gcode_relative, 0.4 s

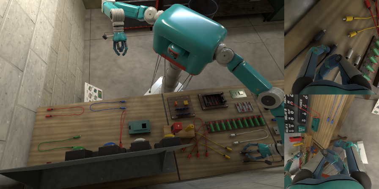R 399 -241 1129, 46 44 -78, -78 -22 -58, 0, tips 0 22 80, 15 0 123, 0 -7 98, -15 0 123. L 329 731 879, 41 -43 -80, 57 -57 59, 0, tips 0 -22 80, 15 0 123, 0 7 98, -15 0 123. Base. Camera 798 249 1860, -33 -26 -91, -64 77 1

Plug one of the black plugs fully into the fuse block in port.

T2 G91 G1 X3.1 Y-2.2 Z-8.5
